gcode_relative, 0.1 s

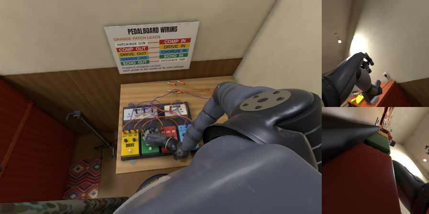R 392 -166 73, 93 -24 -27, 26 96 4, 0, tips 17 37 106, 18 55 109, 7 45 63, -10 44 55, -22 42 50. L 520 286 485, 86 0 -50, -50 0 -86, 33, tips 15 -13 110, 15 -80 110, 7 -43 74, -10 -40 66, -21 -39 60. Base. Head -36 58. Camera 105 -39 789, 43 -31 -85, -59 -81 0

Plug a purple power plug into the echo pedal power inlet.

T2 G91 G1 X0.0 Y0.0 Z0.0 A0.0 B0.0 C0.0 S34.0
